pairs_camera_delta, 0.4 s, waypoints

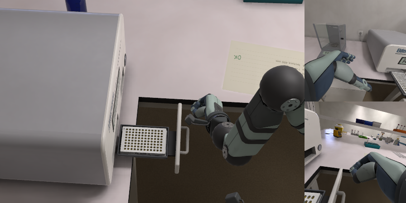R 116 18 1411, -54 11 84, 41 -83 38, 0, tips 23 41 71, 14 43 105, 5 37 68, -9 34 60. L 47 251 1104, -31 -26 92, 93 -29 23, 81, tips 13 10 103, 18 -89 104, 3 -89 105, -11 -90 102. Camera 1284, 0 -57 -82

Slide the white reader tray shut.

R: position x=-3 y=+6 z=+10 thumb thumb_x=-6 thumb_y=-4 thumb_z=-3 index index_x=+0 index_y=-3 index_z=-1 middle middle_x=+0 middle_y=-1 middle_z=-5 ring ring_x=+0 ring_y=+0 ring_z=-5 | L: position x=+0 y=+0 z=+0
